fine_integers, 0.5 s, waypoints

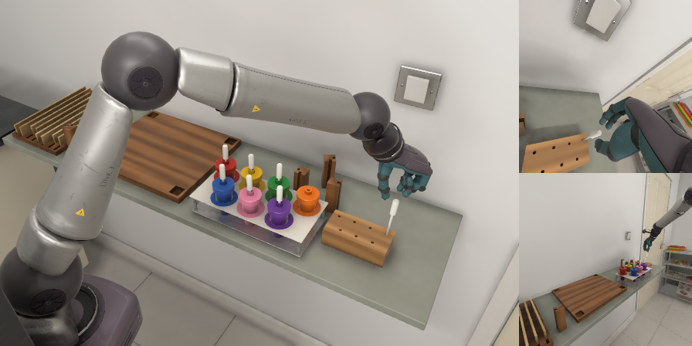R 429 -526 167, 0 1 -100, 57 -82 -1, 25, tips 15 27 125, 23 67 126, 6 67 125, -9 40 66, -21 39 59. Base. Camera -289 -422 762, 76 18 -63, 23 -97 -1
42888,-52640,16705,-29873,-9435,-50,2510,1512,2669,12478,2345,6677,12567,578,6681,12514,-940,4003,6582,-2147,3913,5935,0,0,0

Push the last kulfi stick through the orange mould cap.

42887,-53200,16070,-29930,-9414,-53,2504,1442,2669,12482,2347,6671,12569,577,6672,12514,-944,4001,6522,-2099,3919,5865,12,-2,0
